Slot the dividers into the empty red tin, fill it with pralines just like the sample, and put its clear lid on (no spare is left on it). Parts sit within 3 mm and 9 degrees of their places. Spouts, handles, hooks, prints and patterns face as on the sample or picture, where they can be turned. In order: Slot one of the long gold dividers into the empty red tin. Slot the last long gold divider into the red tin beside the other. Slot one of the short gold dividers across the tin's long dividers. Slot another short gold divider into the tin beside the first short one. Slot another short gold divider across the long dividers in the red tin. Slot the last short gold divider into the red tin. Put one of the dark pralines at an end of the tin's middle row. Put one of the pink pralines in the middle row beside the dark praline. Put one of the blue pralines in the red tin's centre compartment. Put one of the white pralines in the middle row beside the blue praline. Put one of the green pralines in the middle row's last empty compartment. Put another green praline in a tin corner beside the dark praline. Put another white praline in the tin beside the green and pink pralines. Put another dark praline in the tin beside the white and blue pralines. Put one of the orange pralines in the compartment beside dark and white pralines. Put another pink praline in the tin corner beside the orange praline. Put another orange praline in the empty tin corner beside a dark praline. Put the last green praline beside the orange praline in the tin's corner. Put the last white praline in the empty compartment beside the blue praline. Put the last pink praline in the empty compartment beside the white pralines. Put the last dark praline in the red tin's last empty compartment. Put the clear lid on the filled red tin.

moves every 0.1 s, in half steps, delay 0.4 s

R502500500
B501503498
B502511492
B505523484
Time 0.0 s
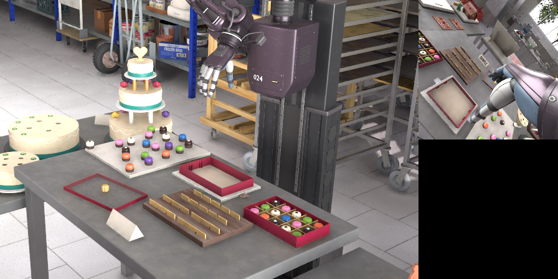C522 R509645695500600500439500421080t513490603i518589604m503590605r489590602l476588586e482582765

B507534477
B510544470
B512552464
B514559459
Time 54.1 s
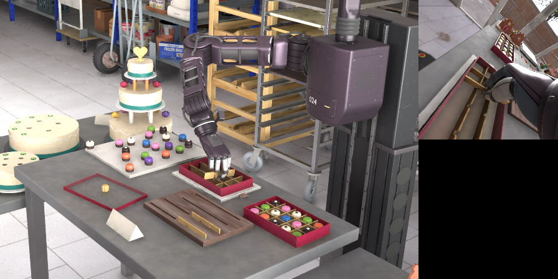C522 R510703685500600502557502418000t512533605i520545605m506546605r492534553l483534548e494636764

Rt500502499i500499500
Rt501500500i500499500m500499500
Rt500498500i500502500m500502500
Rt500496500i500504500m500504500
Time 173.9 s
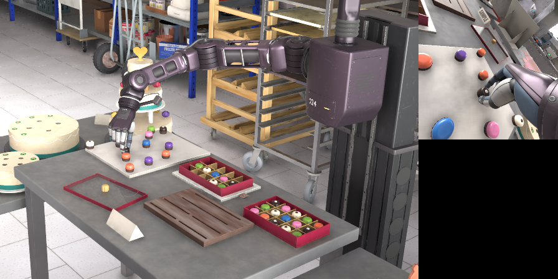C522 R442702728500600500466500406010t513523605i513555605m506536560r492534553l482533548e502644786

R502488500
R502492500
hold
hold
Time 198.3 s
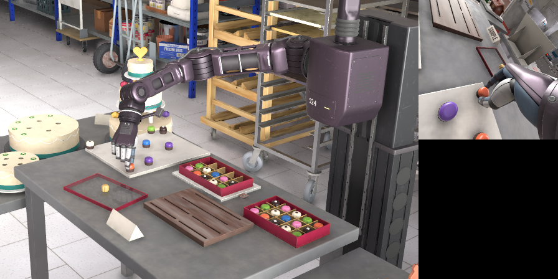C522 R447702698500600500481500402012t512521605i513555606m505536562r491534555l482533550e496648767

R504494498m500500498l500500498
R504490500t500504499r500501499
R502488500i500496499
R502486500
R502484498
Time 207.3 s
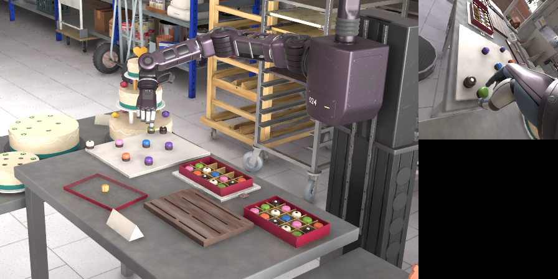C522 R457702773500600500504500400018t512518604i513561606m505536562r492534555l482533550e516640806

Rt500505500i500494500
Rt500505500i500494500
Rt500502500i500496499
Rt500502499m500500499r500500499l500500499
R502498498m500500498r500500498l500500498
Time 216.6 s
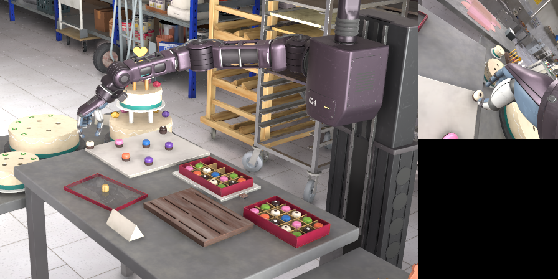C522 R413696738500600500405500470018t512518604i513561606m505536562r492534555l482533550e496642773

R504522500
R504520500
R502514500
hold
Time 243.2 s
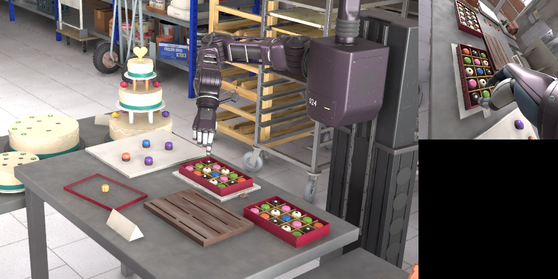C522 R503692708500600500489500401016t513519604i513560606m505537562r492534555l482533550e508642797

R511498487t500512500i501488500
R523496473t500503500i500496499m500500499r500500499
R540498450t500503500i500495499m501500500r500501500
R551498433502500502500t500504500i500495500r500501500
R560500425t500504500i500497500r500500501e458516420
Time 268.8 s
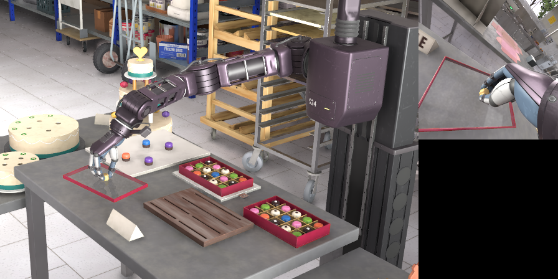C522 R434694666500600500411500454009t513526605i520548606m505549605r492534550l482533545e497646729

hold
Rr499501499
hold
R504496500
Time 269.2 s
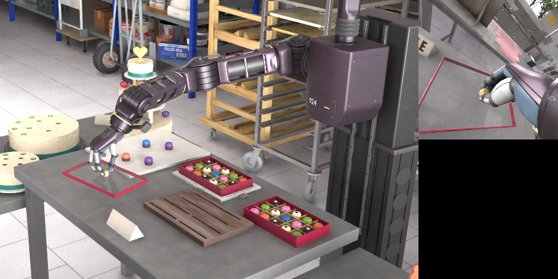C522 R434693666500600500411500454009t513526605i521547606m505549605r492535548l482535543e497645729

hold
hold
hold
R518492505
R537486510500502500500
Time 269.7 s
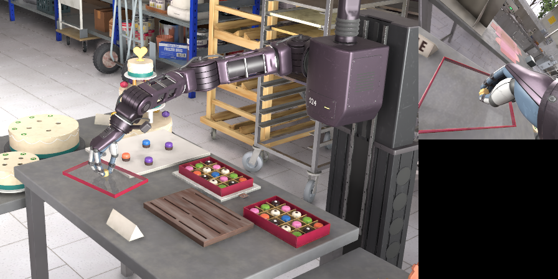C522 R434693666500600500411500454009t513526605i521547606m505549605r491535547l482535543e497645730

R563486521500504498500
R584490528500506498500
R602496533498508500500e488500577
R610498532498510500500e494498570
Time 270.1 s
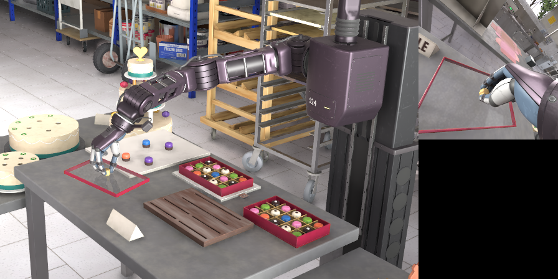C522 R438691667500600500411500455009t513526605i521547606m505549605r491535547l482535543e496645734

R612498534498510498500e495480558
R612496532498510498500e496464544
R612498534500510498500e496450534
R612500534500512498500e497446520
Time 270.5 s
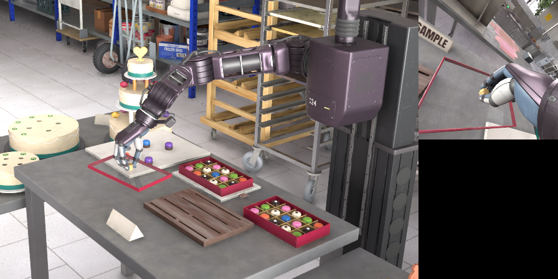C522 R455691672499600498409499459009t513526605i521547606m505549605r491535547l482535543e494645749

R610500534500512498500
R608498533500510498500t503511496m500496498r500501500
R600502529500508498500e503420476
R590500527500508498500e508402460
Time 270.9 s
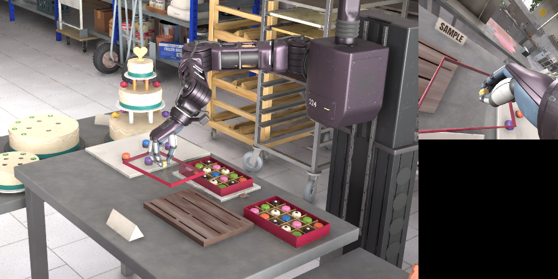C522 R477691679499600497406498466009t513526605i521547606m505549605r491535547l482535543e493637756

R575500522500508498500e512422455
R563504521502506498500e512442457
R547512516502504500500e512460455
R532516508e508476464
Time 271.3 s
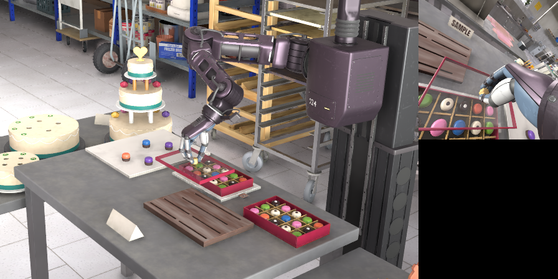C522 R496691685500600495404498472009t514527604i521547606m506549605r491536547l482535543e494624753

R516512503e505488480
hold
hold
hold
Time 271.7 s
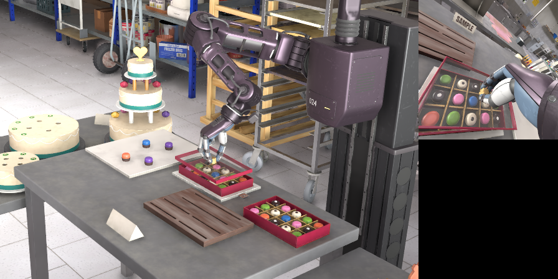C522 R506693689500600496403498475009t514527604i521547606m506549605r491536547l482535543e496615744

hold
hold
R504500498
hold
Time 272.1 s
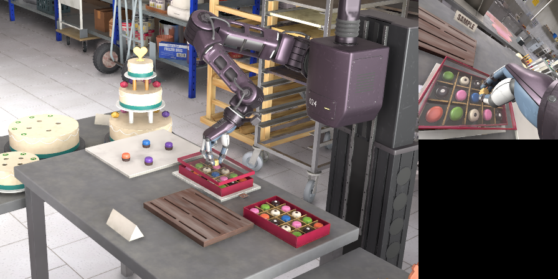C522 R507693689500600496403499475009t514527604i521547606m506549605r491536547l482535543e496615744

R502500498
hold
hold
Rt501511497i497493497
R504498500498496502500e502494498
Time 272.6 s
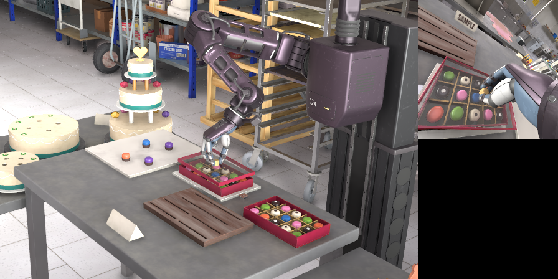C522 R507694689500600496403499475009t514527604i521547606m506549605r491536547l482535543e496615743

R506500502496490506500e504486496
R508504502494490506500e504488494
R506510500496494504500e502498492
R504512500
R502514500
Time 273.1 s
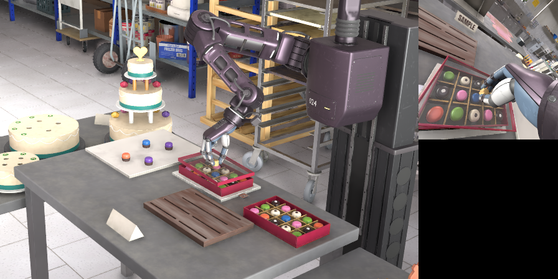C522 R507694689498600495404497472009t514526604i520548606m506549605r491536547l482535543e496614743

R502510500
hold
R502502500
hold
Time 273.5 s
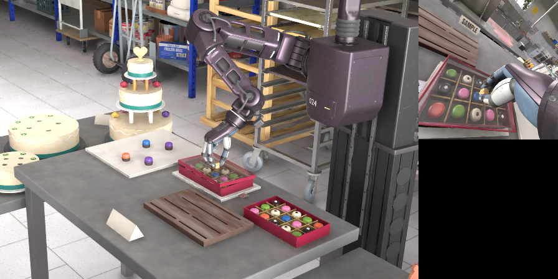C522 R508696689497600493405495469009t514526604i520548606m506549605r491536547l482535543e496615741

hold
R502500498500494500500
R502498498500490500500t500511497i499493498m499497499
hold
R502500498
R502502498
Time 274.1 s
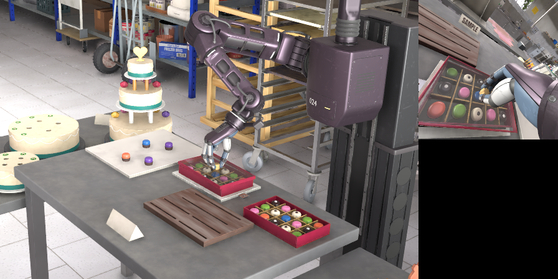C522 R508697689497600493405495469009t514526604i520547606m506549605r491536547l482535543e496615742

R502504498
hold
R502500500
hold
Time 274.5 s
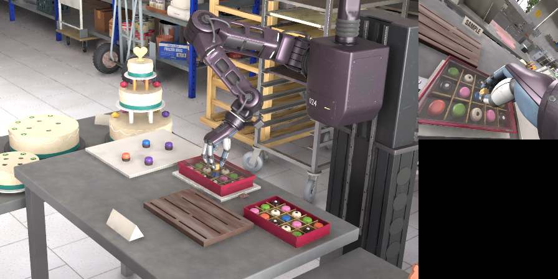C522 R508697689497600493406495465009t514527604i520548606m505549605r491536547l482535543e496615742

hold
hold
hold
R502500500500502500500
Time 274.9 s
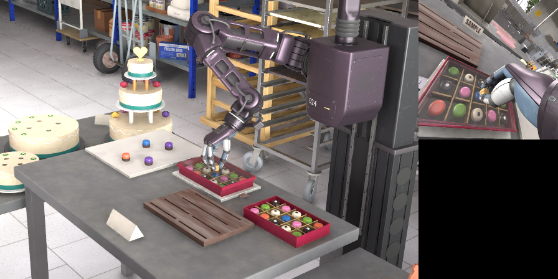C522 R507697689497600493406495465009t513527604i520548606m505549605r491536547l482535543e496615742

R502504500
R504508500
hold
hold
hold
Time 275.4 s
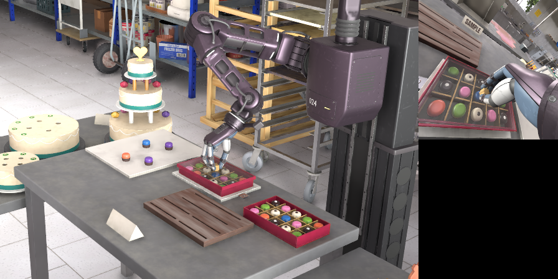C522 R507698689497600493406495466009t513527604i520548606m505549605r491536547l482535543e496616742

R502502498t500508498i499495498m500497499
Rt500503500i500498500m500499500
Rt500499500i500501500m500501500
Rt500497500i500503500m500503500
Rt500495500i500506500m500505500
Rt500486499i500518499m500515499r500498502l500500502
R502500500t500484499i499515499m500512500r500499503l500499503
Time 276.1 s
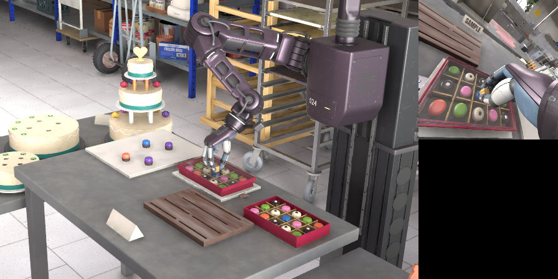C522 R508698689497600493406495466010t513526605i521548607m505550606r491536547l482535543e496617742

Rt500484499i499510499r500498506l501498505
Rt499489499l500499503
Rr500500502l500500503
Rt499497500i500499500r500500502l500500501
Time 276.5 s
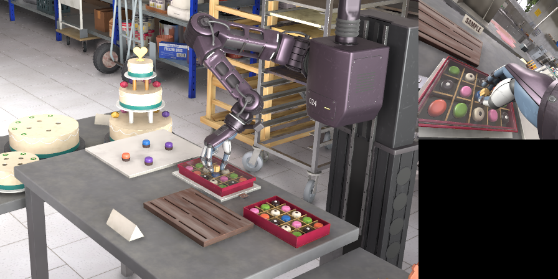C522 R508699689497600493406495466033t513516604i521562606m505562605r491535549l481534544e496617742

Rt500503501m501500500l501500501
Rt500506501l501500501
Rt500507501r500500502
Rt500507501l500500501
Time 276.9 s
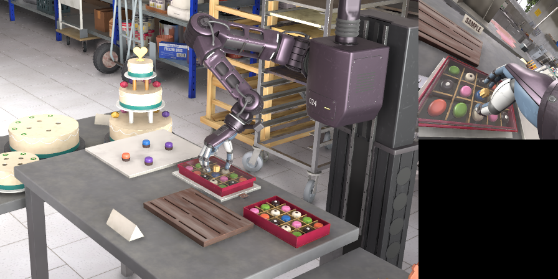C522 R508699689497600493406495466046t512506603i520564605m505564605r491534553l481533548e496617742

Rt501506500
hold
Rt501504500
hold
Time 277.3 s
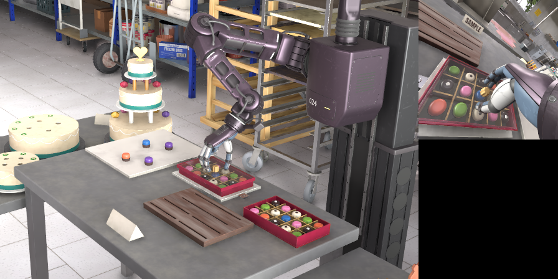C522 R508698689497600493406495466040t512511605i520563605m506564605r491534555l482533549e496617742

R502498498
R502496498t500501500
R502490498t500499500
R502482500t499500500
R502466500e506468510
R502452500e511456515
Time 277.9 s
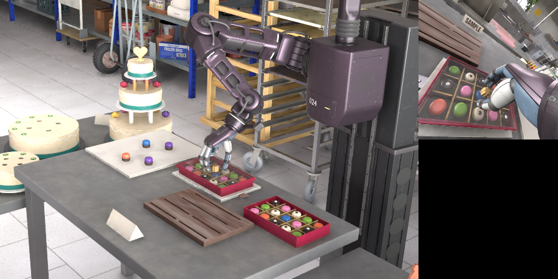C522 R508698689497600493406495466035t513516605i520563605m506564605r491534556l482533550e496616742

R502438498e515446521
R502430498t500499500e517444527
R502434500e519448527
R502444500
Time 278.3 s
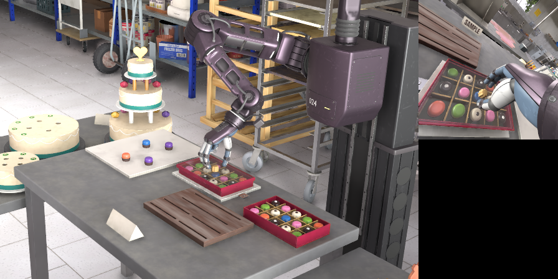C522 R508694689497600493406495466035t512515605i520563605m506564605r491534556l482533550e497611744

R502464500
R502478498
hold
hold
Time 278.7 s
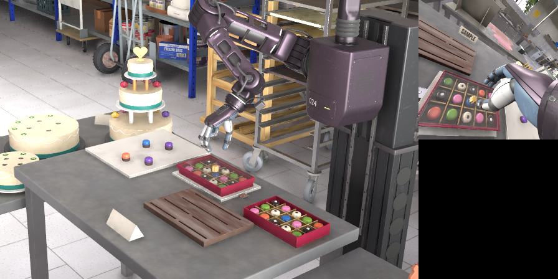C522 R508681689497600493406495466036t512515605i520563605m506564605r491534556l482533550e501601749

hold
hold
hold
hold
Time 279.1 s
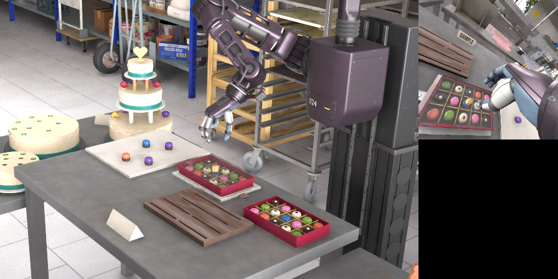C522 R508677689497600493406495466036t512515605i520563605m506564605r491534556l482533550e501599750

hold
hold
hold
hold
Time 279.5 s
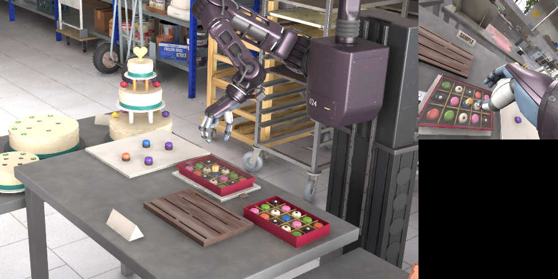C522 R508677689497600493406495466036t512515605i520563605m506564605r491534556l482533550e501599750

hold
hold
hold
hold
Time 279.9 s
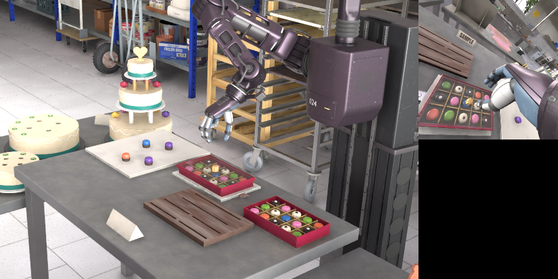C522 R508677689497600493406495466036t512515605i520563605m506564605r491534556l482533550e501599750

done
